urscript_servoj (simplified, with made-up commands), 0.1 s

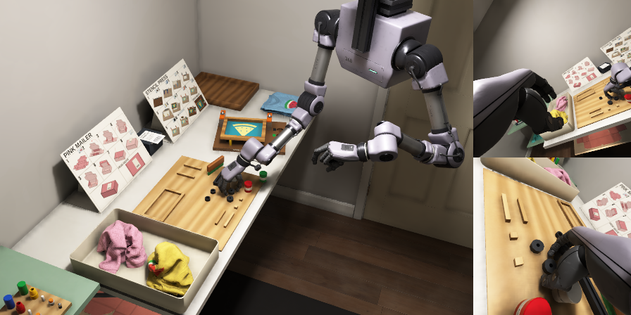R joints 9 -3 54 -25 -29 33, 500 -261 27, 0 0 -100, 97 -26 0, 40, tips 15 19 124, 23 74 126, 5 74 125, -11 40 66, -27 38 59. L joints -9 30 136 64 -57 -25, 434 181 411, 35 -41 -84, -54 65 -54, 40, tips 15 -19 124, 23 -74 126, 5 -74 125, -11 -40 66, -27 -38 59. Torso joints 763. Base. Camera 1511 1119 1450, -49 -65 -59, -80 60 1
right: servoj([0.1528, -0.0586, 0.9420, -0.4423, -0.5035, 0.5806])
right: rq_move(149)
right: set_thumb([0.015, 0.019, 0.124])
right: set_index([0.023, 0.074, 0.126])
right: set_middle([0.005, 0.074, 0.125])
right: set_ring([-0.011, 0.040, 0.066])
right: set_little([-0.027, 0.038, 0.059])
left: servoj([-0.1491, 0.5300, 2.3805, 1.1105, -0.9910, -0.4442])
left: rq_move(148)
left: set_thumb([0.015, -0.019, 0.124])
left: set_index([0.023, -0.074, 0.126])
left: set_middle([0.005, -0.074, 0.125])
left: set_ring([-0.011, -0.040, 0.066])
left: set_little([-0.027, -0.038, 0.059])
set_torso([0.763])
set_base([0.000, 0.000, 0.0000])

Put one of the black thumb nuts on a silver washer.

right: rq_move(187)
right: set_thumb([0.015, 0.027, 0.124])
right: set_index([0.022, 0.065, 0.126])
right: set_middle([0.005, 0.065, 0.125])
right: set_ring([-0.011, 0.040, 0.065])
left: rq_move(149)
left: set_thumb([0.015, -0.020, 0.124])
left: set_ring([-0.012, -0.040, 0.066])
